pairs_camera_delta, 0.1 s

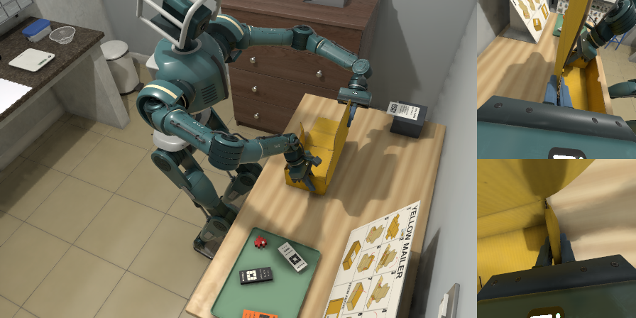R 266 93 1374, 50 70 51, -41 71 -57, 15. L 388 -128 1372, -30 95 -12, -90 -24 37, 3. Base. Camera 1153, -8 -66 -75

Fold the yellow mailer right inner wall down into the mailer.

R: position x=-1 y=+2 z=-1 rotation rx=-0.1 ry=-0.3 rz=+0.3 grip=-8 | L: position x=+3 y=+1 z=+5 rotation rx=+1.5 ry=+0.6 rz=-0.9 grip=-3 | base forward=+0 left=+0 turn_left=+0.0
